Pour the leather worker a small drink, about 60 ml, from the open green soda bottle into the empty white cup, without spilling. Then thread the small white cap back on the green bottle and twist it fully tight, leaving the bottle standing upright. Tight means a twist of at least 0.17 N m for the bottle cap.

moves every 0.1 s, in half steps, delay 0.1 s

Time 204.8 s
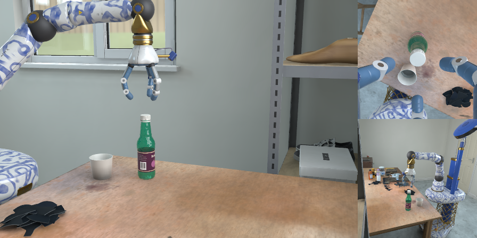C512 R476542542500600500471500404068t500458647i536521646m464521646e396491557

hold
hold
hold
hold
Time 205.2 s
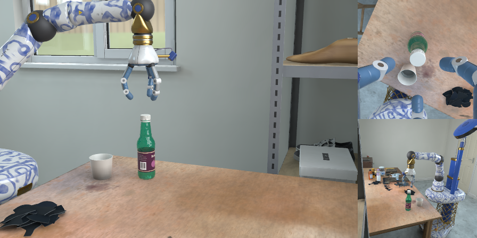C512 R476542542500600500471500404068t500458647i536521646m464521646e396491557

hold
hold
hold
hold
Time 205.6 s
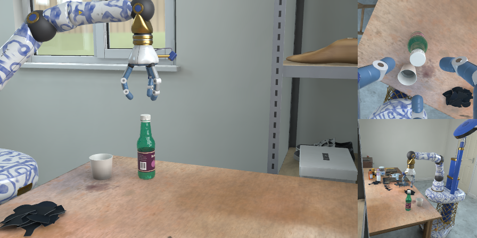C512 R476542542500600500471500404068t500458647i536521646m464521646e396491557

done
